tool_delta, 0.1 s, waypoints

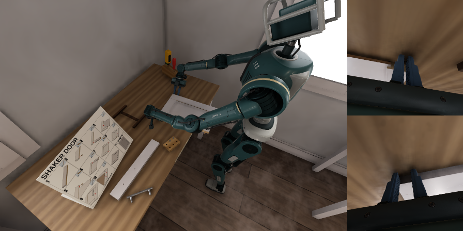R 41 901 1021, -17 91 -38, 91 0 -42, 24. L -83 901 754, 20 87 46, -91 -1 41, 6. Base. Camera 1719, 2 75 66, 100 -2 0

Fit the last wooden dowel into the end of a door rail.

R500500500 L496499502501500501494 B501501500
